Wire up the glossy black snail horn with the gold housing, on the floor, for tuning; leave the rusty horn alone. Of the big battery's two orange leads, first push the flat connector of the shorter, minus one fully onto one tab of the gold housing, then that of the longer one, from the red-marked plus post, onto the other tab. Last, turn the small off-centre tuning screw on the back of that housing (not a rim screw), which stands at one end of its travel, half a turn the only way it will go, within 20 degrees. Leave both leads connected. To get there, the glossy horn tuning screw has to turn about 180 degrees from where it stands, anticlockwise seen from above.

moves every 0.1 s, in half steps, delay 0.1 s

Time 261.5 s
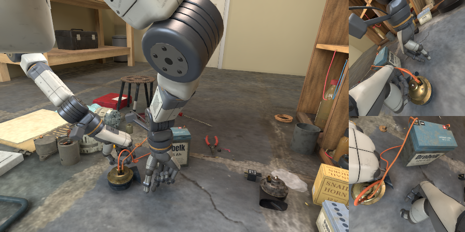C522 R487602369468587464549548572010t515529625i515564625m506544574r490540566l479539559e503502319 L464598387507600501404507474000t516458605i520450607m507455563r490457556l478458551e389514414

L490522501501518504500e512498521
L490520501501520504500
L489520500501520504500
L489520500501522504500
L487522501501522504500
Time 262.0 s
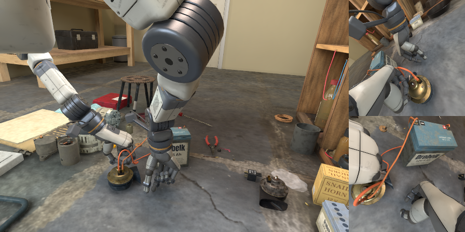C522 R487602369468587464549548572010t515529625i515564625m506544574r490540566l479539559e503502319 L464598387507600500401507490000t516458605i519449607m507455563r490457556l478458551e391513419

L487522501501520504500
L487520501501520504500
hold
L487520501503504503500
hold
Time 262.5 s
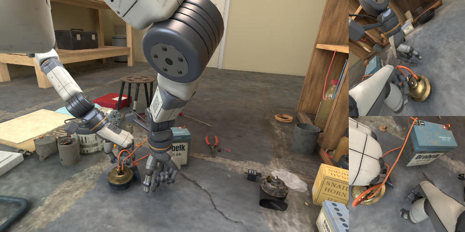C522 R487602369468587464549548572010t515529625i515564625m506544574r490540566l479539559e503502319 L465598387507600499400507505000t516458605i519449607m507455563r490457556l478458551e394511424

hold
L487520501501510504500
L487520501501520504500
L487522501503524503500
L487522501503524503500
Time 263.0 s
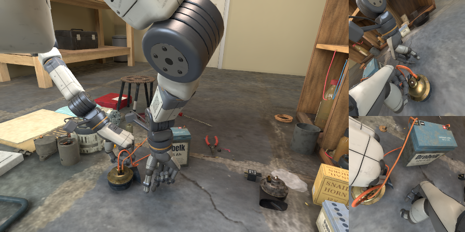C522 R487602369468587464549548572010t515529625i515564625m506544574r490540566l479539559e503502319 L465598386507600498401507514000t516458605i519449607m507455563r490457556l478458551e395511426

L487522501503524503500
L487522501503522503500
L486522503503514506500
hold
hold
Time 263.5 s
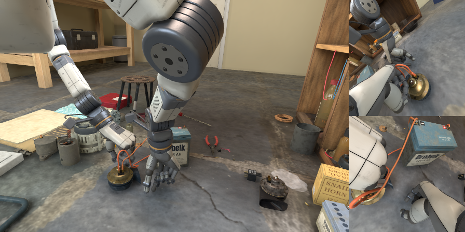C522 R487602369468587464549548572010t515529625i515564625m506544574r490540566l479539559e503502319 L465598386506600497405507531000t516458605i519449607m507455563r490457556l478458551e400508432

hold
L490516501
L493510501
L496502499
L497496500
L497488500501496499500
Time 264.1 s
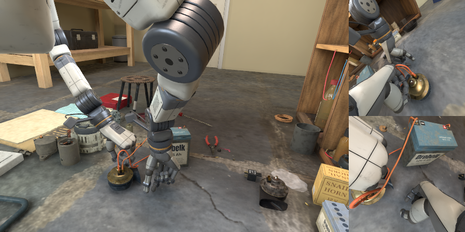C522 R487602369468587464549548572010t515529625i515564625m506544574r490540566l479539559e503502319 L465597386505600498405505531000t516458605i519450607m507455563r490457556l478458551e401508433

L499482501500490497500
L493484501500480500500i506524478
L490488501500472500500
L487492504500468500500e471504478
L486494505500468500500e473504478
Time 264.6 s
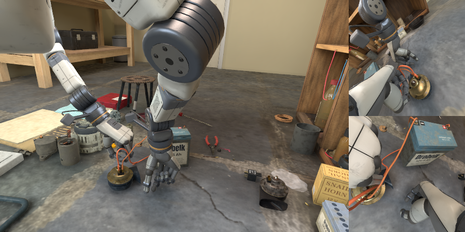C522 R487602369468587464549548572010t515529625i515564625m506544574r490540566l479539559e503502319 L463594387505600499402505517000t516458606i519450608m507455563r490457556l478458551e396508431

L486492505501466499500e473504476
L486492505501466499500e472506474
L486494505500468500500
L484496507500468500500
L486494508500468500500
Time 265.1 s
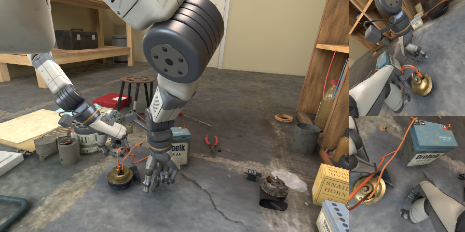C522 R487602369468587464549548572010t515529625i515564625m506544574r490540566l479539559e503502319 L459592388505600501401505486000t516458606i519450608m507455563r490457556l478458551e388509424

L487494507500466500500
L486496508500466500500
L486496508500470500500
L491498506500482500500
hold
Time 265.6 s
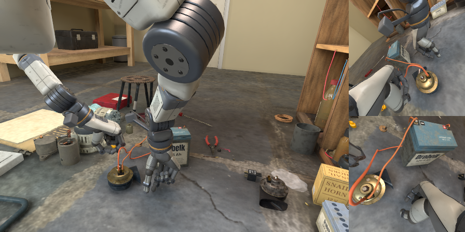C522 R487602369468587464549548572010t515529625i515564625m506544574r490540566l479539559e503502319 L455590391505600502410505456000t516458606i519450608m507455563r490457556l478458551e383510417

Lt504486491i503513490
Lt504489492i503510492m500499498r499499498l500499498
Lt503492494i502507494m500499497
Lr499499498
Lt503493495i502506495m500499498r500499498l500499498
L507504496493496496500t502498498i501501498m500499498r500499498
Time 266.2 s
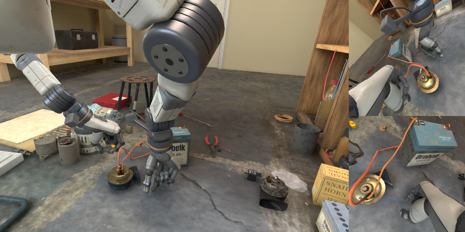C522 R487602369468587464549548572010t515529625i515564625m506544574r490540566l479539559e503502319 L455590391505600502412505454000t515458605i519449607m507454560r490456554l478457549e383510416

L517512489483494491500t502501500i501498500m500500501r500499500l501500500
L521516488480494488500t502502500m500502504r500501503l501502503
L523514489482494490500m500502506r500502504l501502504
L520512492489496494500t501499499i501501499m500502506r500502505l501502504
L516512496497496497500t502488492i503513491m500501504l501501504
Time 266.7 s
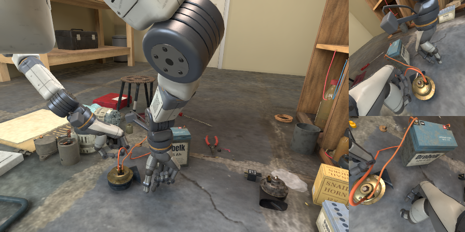C522 R487602369468587464549548572010t515529625i515564625m506544574r490540566l479539559e503502319 L459593388512599490414505449000t517460605i520447607m507455563r490457556l478458551e384511415

L513512496t504479485i504521483m500500502l501500502
L511512497500498500500t505477483i505523481m500499499r500500499l500499499
L507508499t505476483m500499498r500499498
Lm500500497r500499497
Li506523480m500500498l500500499
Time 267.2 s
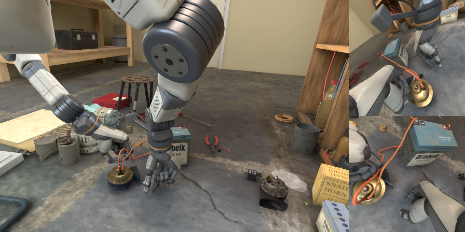C522 R487602369468587464549548572010t515529625i515564625m506544574r490540566l479539559e503502319 L463596387514598488416505447000t517459605i519450607m507455565r490458558l478459553e387514412

Li506523479l500500499
Lt506476481m500499499
Lt506475481
Li506524479
hold
Li506524478
Lt506475480
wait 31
L500506500
L500510500
L500510500
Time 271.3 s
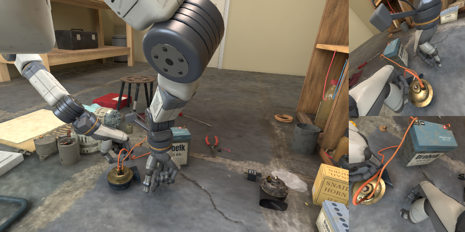C522 R487602369468587464549548572010t515529625i515564625m506544574r490540566l479539559e503502319 L462596387513598488416505447000t516458606i519450608m507455563r490457556l478459551e387514412

L500510500
L500510500
L497514500
L496516499e508504500
L496520499
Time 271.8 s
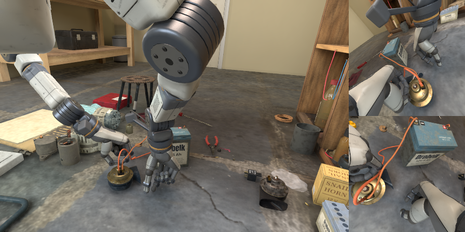C522 R487602369468587464549548572010t515529625i515564625m506544574r490540566l479539559e503502319 L463598387514598488416506447000t516458606i519450608m507455563r490457556l478459551e387514411

hold
Lt506475481i506524479
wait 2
L496522499
L497524500
hold
L500500500500500500500
hold
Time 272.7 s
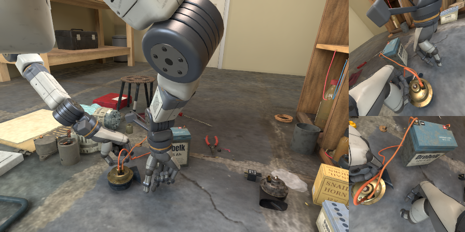C522 R487602369468587464549548572010t515529625i515564625m506544574r490540566l479539559e503502319 L463598387515598488416507447000t516458605i520450607m507455563r490457556l478459551e388514412

Lt506475480i506524478
hold
hold
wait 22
L499506499
L499512499
